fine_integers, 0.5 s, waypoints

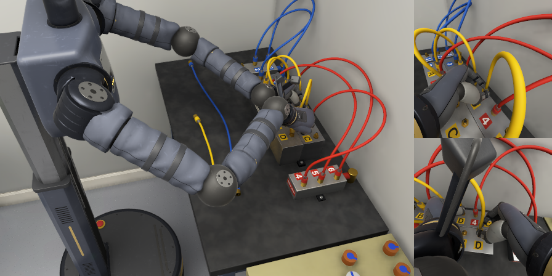R 666 -67 1005, 8 51 -86, 98 -19 -2, 1, tips 15 35 125, 17 56 126, 7 45 63, -10 43 56, -22 42 51. L 734 16 994, 69 -21 -70, -33 -94 -5, 0, tips 16 -37 124, 16 -58 126, 7 -45 63, -10 -43 56, -22 -42 51. Base. Camera 178 -896 1888, 16 67 -72, 97 -23 0
66611,-6725,100472,-21087,-17230,-5691,90,1490,3467,12464,1695,5589,12583,670,4525,6319,-981,4267,5601,-2213,4153,5074,73437,1615,99373,27688,-5050,11853,0,1618,-3719,12435,1572,-5830,12569,688,-4543,6269,-983,-4340,5649,-2215,-4215,5114,0,0,0

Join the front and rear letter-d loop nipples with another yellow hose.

66788,-6624,99498,-21079,-17234,-5686,0,1612,4782,12055,1816,4468,12150,670,4526,6308,-988,4299,5646,-2154,4157,5155,73425,1645,98875,27725,-5030,11735,0,1606,-4853,12080,1771,-4536,12105,684,-4488,6290,-990,-4310,5678,-2187,-4219,5107,0,0,-1
